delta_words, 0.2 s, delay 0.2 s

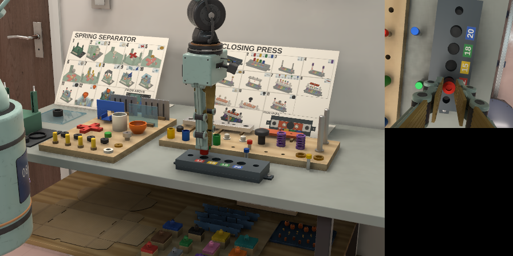R 35 496 1459, 0 100 0, -41 0 -91, 23. Base. Camera 579, 0 30 95, 100 0 0

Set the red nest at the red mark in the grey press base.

R down 15 tipaway 0 close 9 B500500500
